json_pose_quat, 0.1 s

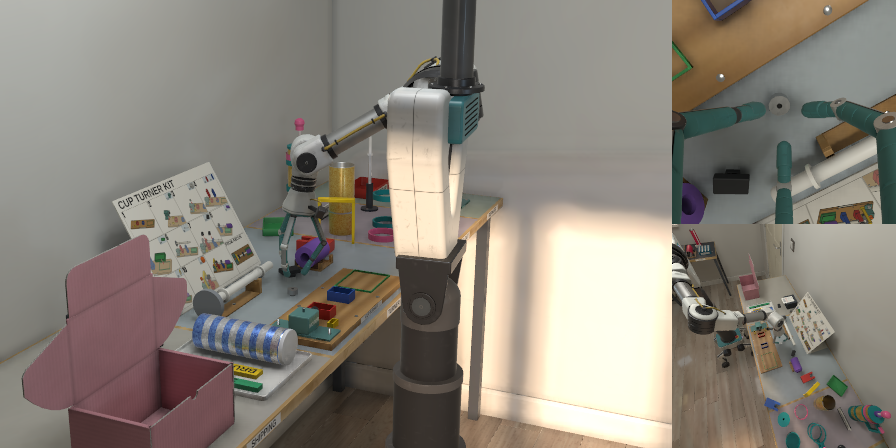R 465 -560 67, 12 5 -99, 90 41 12, 40, tips 0 -27 199, 22 13 200, -23 13 199. Base. Camera -334 1516 869, 30 -91 -30, -95 -32 0
{"arm": {"position": [0.465, -0.560, 0.067], "rotation": [0.036, 0.541, 0.839, 0.051], "gripper": 0.040, "thumb": [0.000, -0.027, 0.199], "index": [0.022, 0.013, 0.200], "middle": [-0.023, 0.013, 0.199]}, "base": [0.000, 0.000, 0.000]}

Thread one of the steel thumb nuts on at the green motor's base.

{"arm": {"position": [0.465, -0.560, 0.042], "index": [0.023, 0.013, 0.199]}}
